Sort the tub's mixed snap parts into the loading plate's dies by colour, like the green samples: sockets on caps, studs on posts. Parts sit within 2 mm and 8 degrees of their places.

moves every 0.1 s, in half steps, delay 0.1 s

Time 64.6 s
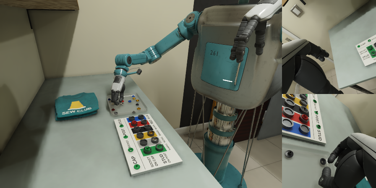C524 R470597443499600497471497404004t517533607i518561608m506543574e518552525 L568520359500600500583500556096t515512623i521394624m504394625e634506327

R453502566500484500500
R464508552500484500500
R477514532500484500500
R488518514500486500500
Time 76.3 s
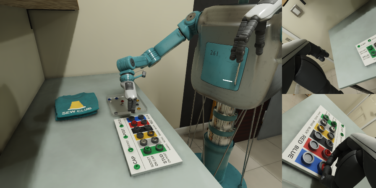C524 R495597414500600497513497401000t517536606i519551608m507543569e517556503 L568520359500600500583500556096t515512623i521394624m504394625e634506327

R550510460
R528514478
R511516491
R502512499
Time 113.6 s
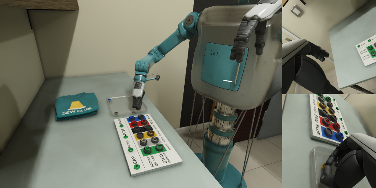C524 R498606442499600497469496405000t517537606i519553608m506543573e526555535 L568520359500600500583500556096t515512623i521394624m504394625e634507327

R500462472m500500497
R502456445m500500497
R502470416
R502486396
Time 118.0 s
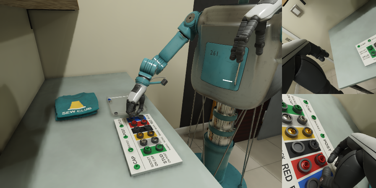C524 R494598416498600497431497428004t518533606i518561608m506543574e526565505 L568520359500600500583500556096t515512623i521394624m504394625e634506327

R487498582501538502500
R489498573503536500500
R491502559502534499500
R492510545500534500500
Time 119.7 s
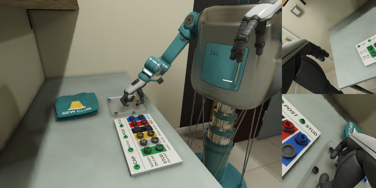C524 R490598435498600500406499465032t516515611i515581613m506543574e532568513 L568520359500600500583500556096t515512623i521394624m504394625e634506327

R476478502505478493500t500485514i500513513e468474508
R470482504505478493500e466472509
R464486506505478493500t502496502
R465490505505476493500t500498500
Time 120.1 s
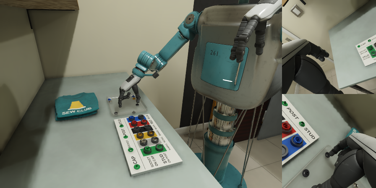C524 R485594436503600504413504451053t516501625i515594625m506543574e526563514 L568520359500600500583500556096t515512623i521394624m504394625e634506327

R465492505505474493500
R470494504505474493500
R471496502505476493500
R476498502504476492500
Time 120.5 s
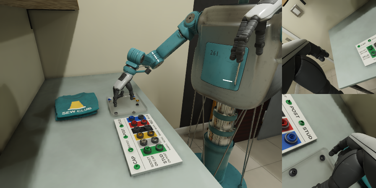C524 R478592437507599509424511436054t515499624i515594626m506543574e521558514 L568520359500600500583500556096t515512623i521394624m504394625e634506327

R478500502504476492500
R484502502505476493500
R488504502505478493500
R493506501505478493500
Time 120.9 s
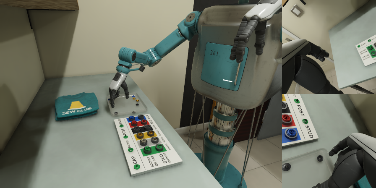C524 R475593438510599514437517424054t515499624i515594626m506543574e517555513 L568520359500600500583500556096t515512623i521394624m504394625e634506327

R496506498503480495500
R499504498503482498500
R500502500502490499500
hold
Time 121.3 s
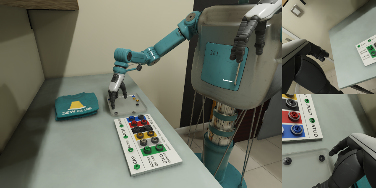C524 R474594438511598517447520418054t515499624i515594626m506543574e516553511 L568520359500600500583500556096t515512623i521394624m504394625e634506327

R500500500
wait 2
R502508499
R506516498
R506524498502500499500
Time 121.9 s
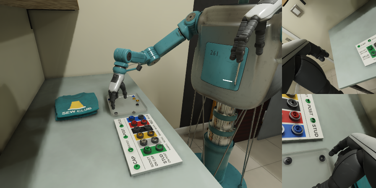C524 R474595438511598517447520418054t515499624i515594626m506543574e516554511 L568520359500600500583500556096t515512623i521394624m504394625e634506327

R506526498
R503522498
R502514499
hold
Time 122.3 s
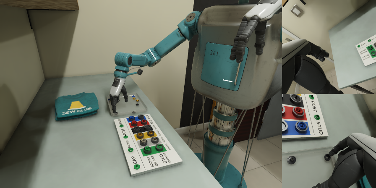C524 R475599437512598518447521418054t515499624i515594626m506543574e517555511 L568520359500600500583500556096t515512623i521394624m504394625e634506327

R501502502
R505500509
R511500517
R514502524
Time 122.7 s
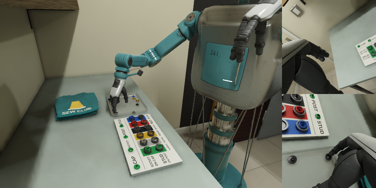C524 R476600438511598518447521418054t515499624i515594626m506543574e518556513 L568520359500600500583500556096t515512623i521394624m504394625e634506327

R518500529
R519500531
R518500529
R515502522
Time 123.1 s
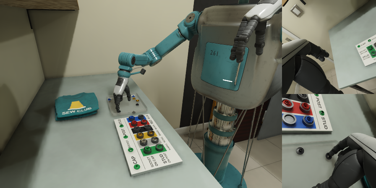C524 R480600444511598518447521418055t515499624i515595625m506543574e520556520 L568520359500600500583500556096t515512623i521394624m504394625e634506327

R508500514
R503490507
R501480502
R500482500
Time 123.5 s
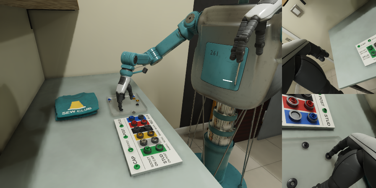C524 R481598447511598518447521418054t515499624i515594626m506543574e520555522 L568520359500600500583500556096t515512623i521394624m504394625e634506327

hold
hold
hold
R502492509491500505500
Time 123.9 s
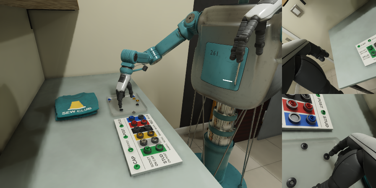C524 R481597447511598518447521418054t515499624i515594626m506543574e520555522 L568520359500600500583500556096t515512623i521394624m504394625e634506327

R504484525482500512500
R510482551477500516500
R515484573474500516500
R514488576473500517500
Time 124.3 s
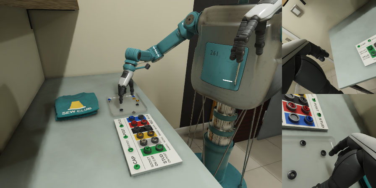C524 R483593456502600502446503416054t515499624i515594626m506543574e527552539 L568520359500600500583500556096t515512623i521394624m504394625e634506327

R513494564473500517500
R510502541477500516500
R506510521480500513500e534480542
R502510509488500507500
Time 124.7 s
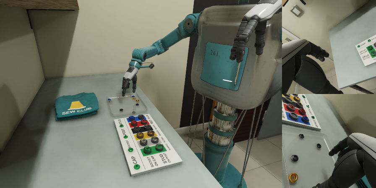C524 R485593464490598485447482417054t515499624i515594626m506543574e536545555 L568520359500600500583500556096t515512623i521394624m504394625e634506327

hold
hold
R500500500500500500500
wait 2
R502508496
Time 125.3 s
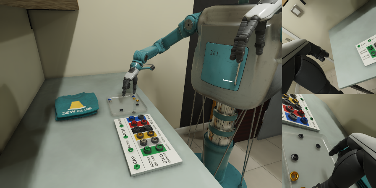C524 R485594465489598483447479418054t515499624i515594626m506543574e537544556 L568520359500600500583500556096t515512623i521394624m504394625e634506327

R505516493
R506524495
R505528496
R503522498
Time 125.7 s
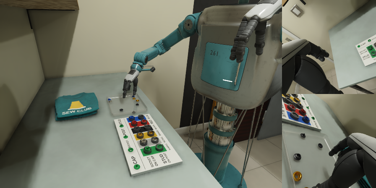C524 R485597464489598483447480418054t515499624i515594626m506543574e538547555 L568520359500600500583500556096t515512623i521394624m504394625e634506327

R500512497
R500506500
R499502498
R494502489
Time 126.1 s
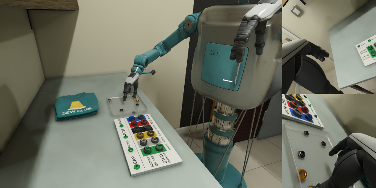C524 R486600463489598483447479417054t515499624i515594626m506543574e538548554 L568520359500600500583500556096t515512623i521394624m504394625e634506327

R485502478
R481502469t500501500
R478502466
R482500471t500503501
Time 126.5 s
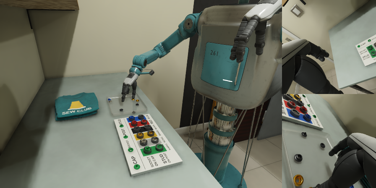C524 R483600459489598483447480417056t515497624i515594626m506543574e536552548 L568520359500600500583500556096t515512623i521394624m504394625e634506327

R487500480
R493490488
R498482497t501503500
R500484500t500501500
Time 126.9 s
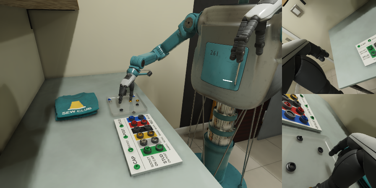C524 R480598455489598483447480417053t515500625i515594626m506543574e534553546 L568520359500600500583500556096t515512623i521394624m504394625e634506327

Rt500499500
hold
hold
R500490510500512500500
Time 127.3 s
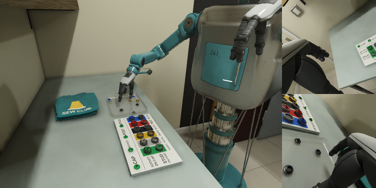C524 R480597455489598483447480418054t515500625i515594626m506543574e534553546 L568520359500600500583500556096t515512623i521394624m504394625e634506327

R500482526500522500500
R500480554500530500500
R498482578500532500500
R498486581500534500500
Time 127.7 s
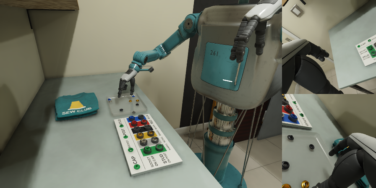C524 R480593465486598485432479429054t515500625i515594626m506543574e540551553 L568520359500600500583500556096t515512623i521394624m504394625e634506327

R500492567500532500500
R501504543501530502500
R499512521501526502500
R499510508500516500500
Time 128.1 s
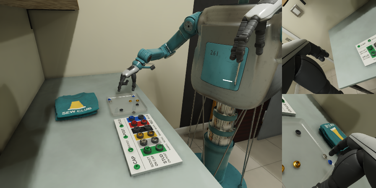C524 R480593476483598488419479446054t515500625i515594626m506543574e549554555 L568520359500600500583500556096t515512623i521394624m504394625e634506327

R498504501500506500500
R500500500
hold
R502502499
R503514495
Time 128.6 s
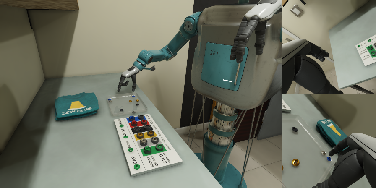C524 R480594476482598489417479448054t515500625i515594626m506543574e550555554 L568520359500600500583500556096t515512623i521394624m504394625e634506327

R505524491
R504526492
R502522496
R500514500
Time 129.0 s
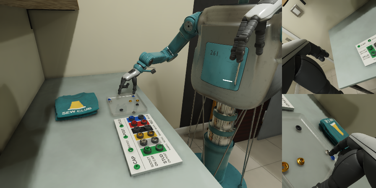C524 R481598474482598489417479448054t515500625i515594626m506543574e551558552 L568520359500600500583500556096t515512623i521394624m504394625e634506327

R499506498
R492502496
R484502490
R476502486
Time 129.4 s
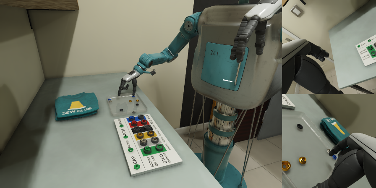C524 R480599474482598489417479448055t515499625i515594626m506543574e550559551 L568520359500600500583500556096t515512623i521394624m504394625e634506327

R471502482t501502500
R469502481
R472502481500500500500
R478502485
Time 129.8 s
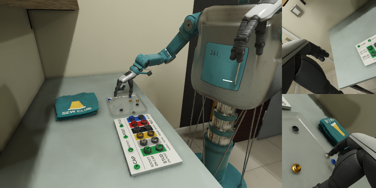C524 R474599470483598489417479448054t515499624i515594626m506543574e545560547 L568520359500600500583500556096t515512623i521394624m504394625e634506327

R485500491
R493490495
R499480498
R498482501
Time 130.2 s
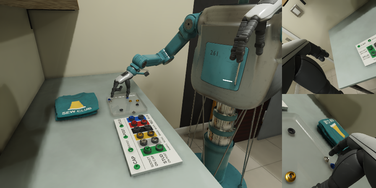C524 R471598468483598489417480448054t515500624i515594626m506543574e543560545 L568520359500600500583500556096t515512623i521394624m504394625e634506327

hold
hold
hold
R500498500500490500500
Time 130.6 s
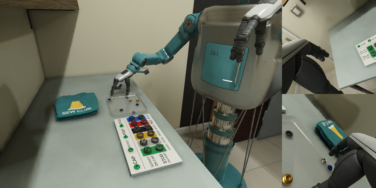C524 R471596469483598489417479448054t515500624i515594626m506543574e542560546 L568520359500600500583500556096t515512623i521394624m504394625e634506327

R499496498500480500500
R498494497500474500500
R494494492500470500500
R490492488500468500500
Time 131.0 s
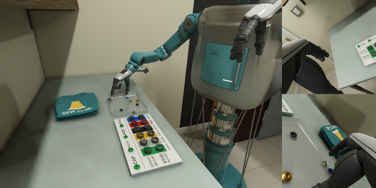C524 R471595468485598486428479434054t515500624i515594626m506543574e538553549 L568520359500600500583500556096t515512623i521394624m504394625e634506327

R486492486500468500500
R483494483500466500500
R481494477500464500500
R480494475499464498500
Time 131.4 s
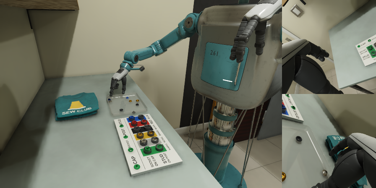C524 R468594464488598483446480418054t515500624i515594626m506543574e529546548 L568520359500600500583500556096t515512623i521394624m504394625e634506327

R479492473499464498500
R479494473500464500500
R482494474500462500500
R484494477500462500500
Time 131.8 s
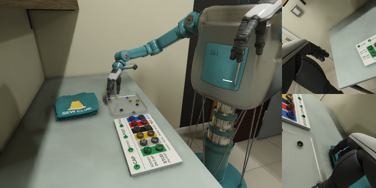C524 R463593458494598481469480407054t515500624i515594626m506543574e522546540 L568520359500600500583500556096t515512623i521394624m504394625e634506327

R484496480498462501500
R486498483498464501500
R488500484500464500500
R489502486500466500500
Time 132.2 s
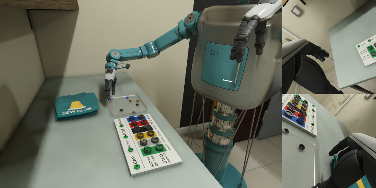C524 R461592454499598479495479402054t515500624i515594626m506543574e516547529 L568520359500600500583500556096t515512623i521394624m504394625e634506327

R491504489500466500500
R495506494501468502500
R498506497501470502500
R499506498500472500500
